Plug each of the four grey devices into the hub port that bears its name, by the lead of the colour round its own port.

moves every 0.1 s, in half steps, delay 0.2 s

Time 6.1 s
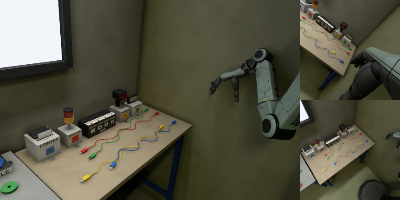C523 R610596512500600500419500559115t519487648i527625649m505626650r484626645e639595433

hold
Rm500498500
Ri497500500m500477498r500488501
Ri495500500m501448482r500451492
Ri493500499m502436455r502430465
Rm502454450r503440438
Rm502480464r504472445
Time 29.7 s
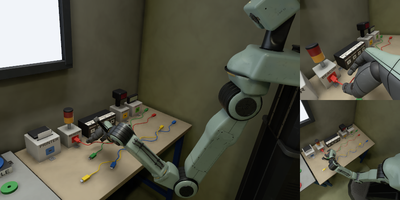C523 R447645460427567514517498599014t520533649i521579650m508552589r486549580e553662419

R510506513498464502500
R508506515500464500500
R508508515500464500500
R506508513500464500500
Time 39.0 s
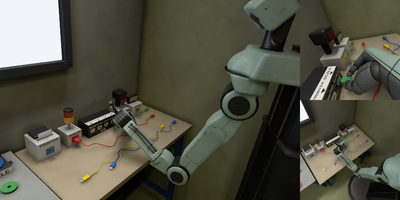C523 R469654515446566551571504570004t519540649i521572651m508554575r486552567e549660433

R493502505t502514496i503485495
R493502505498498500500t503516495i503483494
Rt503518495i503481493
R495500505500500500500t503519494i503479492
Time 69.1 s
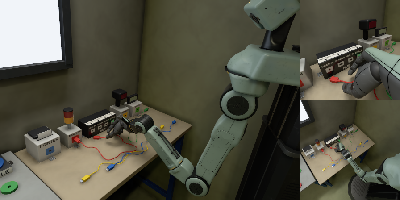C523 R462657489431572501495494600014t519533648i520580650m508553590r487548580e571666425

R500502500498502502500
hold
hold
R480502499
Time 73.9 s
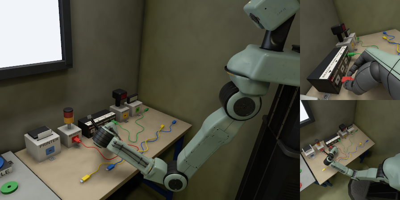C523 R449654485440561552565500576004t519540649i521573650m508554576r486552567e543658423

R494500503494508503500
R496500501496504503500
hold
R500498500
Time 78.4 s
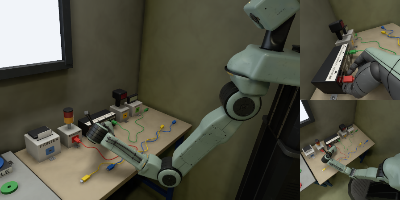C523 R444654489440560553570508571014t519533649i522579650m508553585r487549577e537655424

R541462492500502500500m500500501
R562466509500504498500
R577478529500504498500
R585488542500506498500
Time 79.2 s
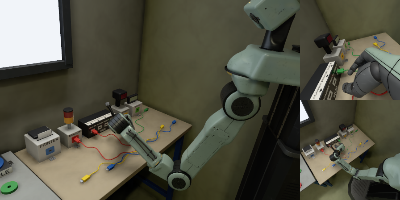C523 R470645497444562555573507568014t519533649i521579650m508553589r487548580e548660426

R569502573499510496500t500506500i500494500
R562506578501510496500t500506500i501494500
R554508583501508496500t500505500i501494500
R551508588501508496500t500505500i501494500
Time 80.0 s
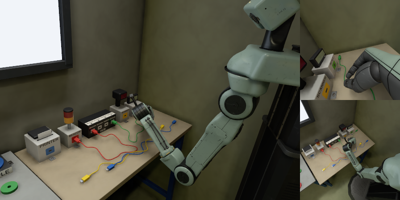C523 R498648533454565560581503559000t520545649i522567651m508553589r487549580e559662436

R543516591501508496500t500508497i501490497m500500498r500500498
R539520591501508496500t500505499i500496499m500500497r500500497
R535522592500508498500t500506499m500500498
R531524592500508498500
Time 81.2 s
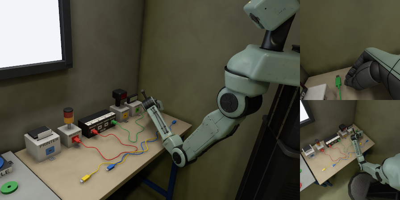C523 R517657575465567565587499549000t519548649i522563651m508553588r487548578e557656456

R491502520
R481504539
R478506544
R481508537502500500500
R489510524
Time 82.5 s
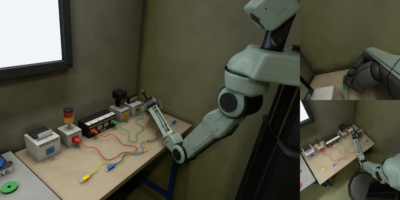C523 R514659583457566562582498558000t523547649i523560650m508553585r487549575e558655459

R514504486500482500500i500503500m499500500r500501500
R512498484502482500500t499504498i500502500m500500502r500500501
R512498484502484500500m500500502r500500501
R510500484500484500500
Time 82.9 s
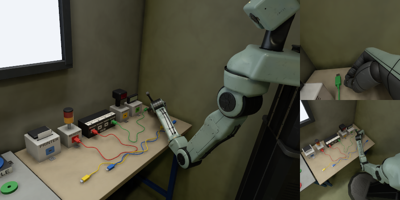C523 R518661580450567555574499568000t520546648i524562650m508553581r487550572e564658455

R508500487500484500500
R506500485500484500500
R508500485500484500500
R508498485500484500500
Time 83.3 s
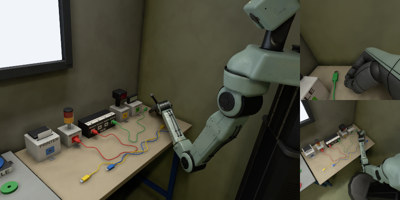C523 R520661576444567549564498576000t520545648i524561650m508553583r487550573e569660451

R506500485500484500500
R506500485500484500500
R506500485500484502500
R506500485498484502500
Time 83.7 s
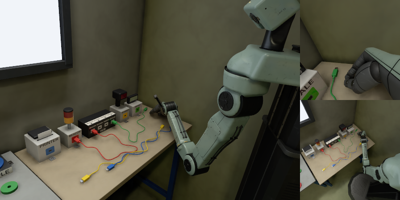C523 R521661572438567542555498584000t520545648i524560650m508553583r487550573e572661449

R506500485500484500500
R506500485500484500500t499504499
R506500485500484500500
R506500487500486500500i500503500
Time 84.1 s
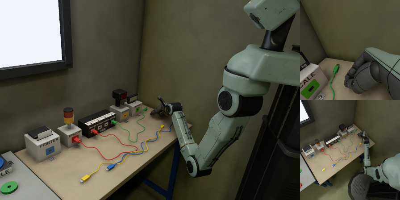C523 R522661569433567534544498590000t520545648i524560650m508553583r487550573e575662447

R504498487500488500500
R505490491500492500500t499499499i499508501m500500501r500500501
R503480495t499489500i498517503m500500504r500499504
R504476497t499484500i498523502m500500506r500499506
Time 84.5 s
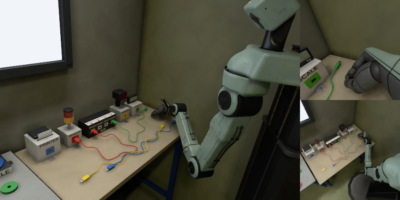C523 R523660565430567526534498594000t520545648i524560650m508553583r487550573e577663446

R504480497i498513499m500500506r500499505
R502490498t500493500i498511498m500500503
R500496500t501499500i499504498
Ri499503500
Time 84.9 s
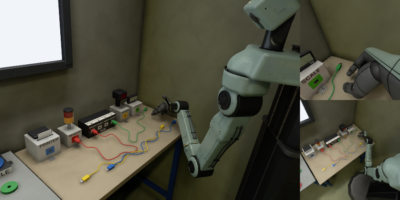C523 R524656564430567525533498595014t518532648i522578652m508552589r487548579e577663447

Rt500501501
R498500502t500500501
R494500515500504500500t500503500i500497500
R488502530500510500500t500504500i500495500
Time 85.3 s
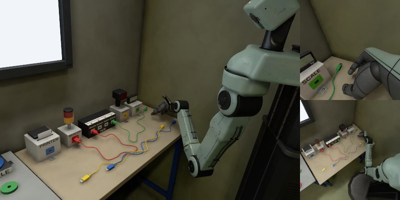C523 R524656564430567525533498595018t519530648i521582651m508553590r487548579e577662447

R483504537500512500500t500504500
R483504539500512500500t500503500i500495500
R485502538500514500500t500503500i501495500
R483502537500512500500t500504500i501495500
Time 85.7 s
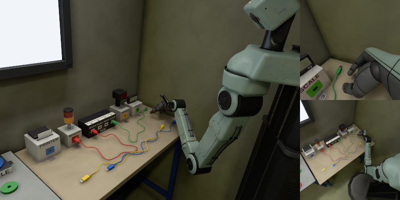C523 R521656570431567529538499592012t519534649i521578651m508552589r487548579e574661451

R477502536500510500500i501495500
R469502537500508500500t500504500i500496500
R457504540500506498500t500504500i500495500
R449504542t500504500i500495500
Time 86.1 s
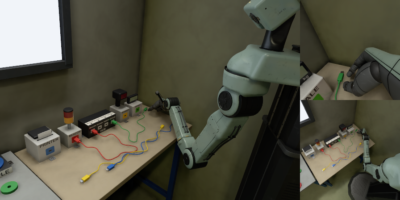C523 R517657579434566535546499589005t519538649i522572651m508552589r487548579e570658457

R449504538t500504500i501494500
R458508532t500504500
R476518518t500504500i501496499
R494526503t500504500
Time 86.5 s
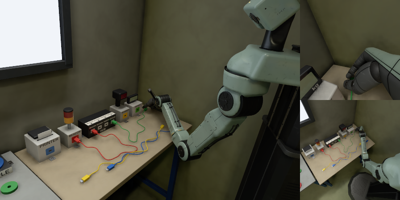C523 R507658588435567536548499588000t520542649i522566651m508552589r487548579e564653465

R507518491t500504500
R518508485t500505500
R524504482t500504499i500495499
R525502480t500506498i501492498m500500497r500500498
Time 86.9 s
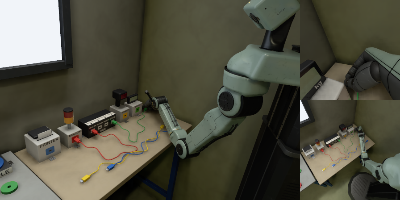C523 R504662590435567536548499588000t520546649i523563650m508552589r487548579e563653466

R531502475500500500500t500512495i502485495m500500496r500500496
R536502471t501516494i503482493
R538502470t501517494m500500496r500500496
R540502470t501518494i503482493m500500496r500500497
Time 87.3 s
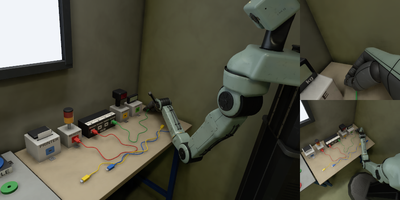C523 R510662585435567537548499588000t520548649i522562650m508553587r487548578e567656461

R538502472t501518493m500500496r500500497
R531500475m500500497r500500497
R516488486t500509496i501491497m500500501r500501500
R501478496t500495499i499508501m500500505r500500505
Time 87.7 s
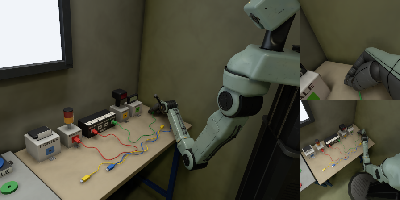C523 R519662579435567537548498588000t520549649i522562650m508553582r487548573e571659454

R494472501t500486500i499511499m500500507r500499507
R494476501t500485501i498516501m500500506r500500506
R498486500i498513500m500500504
R500494500t500496500i499508500
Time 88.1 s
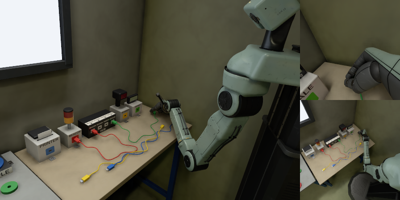C523 R521658577435567537548499588000t520544648i522566650m508552586r487548577e572660454

hold
hold
R499500496500508500500
R501502490500518500500
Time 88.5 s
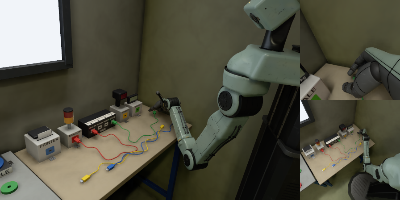C523 R520656577435567537548499588013t520534648i520579650m508552590r487549580e571659455

R502502484500528500500
R501502480500532500500
R501502480500534500500
R501502480500536500500
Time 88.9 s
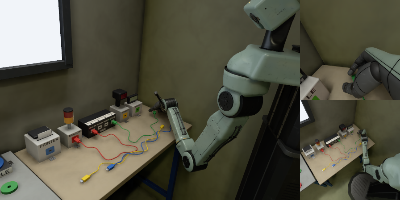C523 R521657575440567545559499581013t520534648i521579650m508552590r487549580e570660452

R499502480500536500500
R499502482500536500500
R499500482500536500500
R499500482500534498500
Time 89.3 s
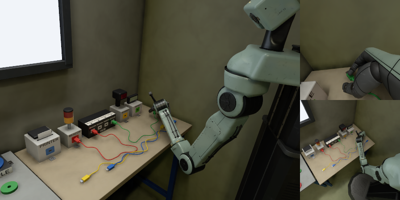C523 R522657571454567559578499562013t520534648i521579650m508552590r487549580e566660450

R501502482498534498500
R499502482498536500500
R499502482500536500500
R500502484500536500500
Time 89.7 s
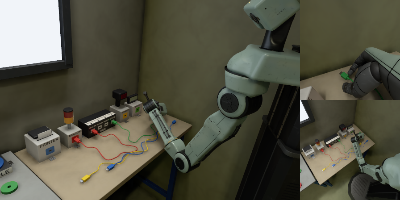C523 R523657567472567569592499539013t520534648i521579650m508552590r487549580e560658451

R500502484498536498500
R500502484498534498500
R500502488500526500500
R499500492500518500500
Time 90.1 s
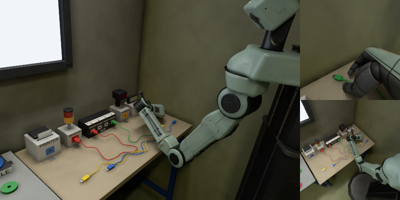C523 R524658564492567574599499512013t520534648i521579650m508552590r487549580e552655455

R499500496498510500500
R500500498498504500500
hold
hold
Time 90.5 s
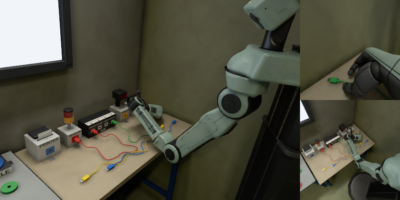C523 R524658562503567575600498497013t520534648i521579650m508552590r487549580e547652458

R501504520500502500500
R502508540
R503512552500504500500
R501512552500504500500
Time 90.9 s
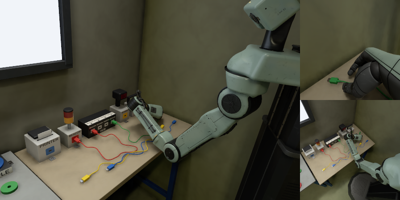C523 R525658563504567574600498496013t520534648i521579650m508552590r487549580e547651459

R502514540500502500500
R502514526t500501500i500499500
R500510514t499504500i500496500
R499506504i500496500
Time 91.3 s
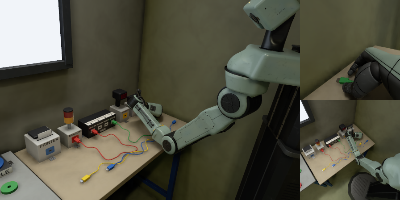C523 R525661574506567574600498493013t520534648i521579650m508552590r487549580e544646466

Rt499504500i500495500
Rt499504500i501495500
Ri501495500
R502504498t499504500i501495500
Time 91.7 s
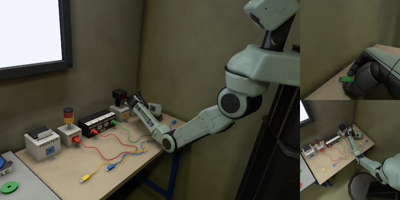C523 R525662576506566575600499494008t521537649i521575650m508552590r487549580e544645467

R502502498t499505498i501495498m500500499r500500499
R502498500t499512496i501489496m500500496r500500496
R500490500t500518494i502484494
R500480498t500511497i501490497m500500496r500500496
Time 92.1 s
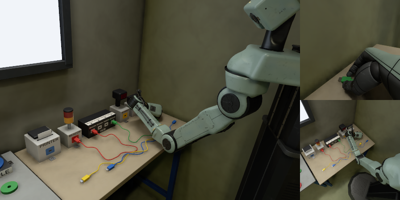C523 R525662576506566575600499494005t521538649i522572651m508552590r487549579e544645467

R500474498t501506498i501494498m500500496r500500497
R500476500m500500496r500500497
R500486500m500500496r500501497
R500494500m500500496r500501497
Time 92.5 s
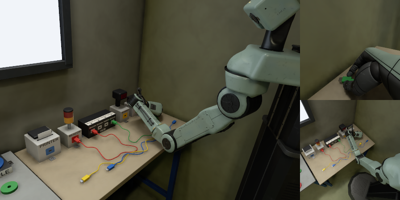C523 R525659576506567574600498494004t520539648i521571650m508553585r487549574e544645468

hold
Rm500500497r500501497
Rm500500497r500501497
R497494492500492500500
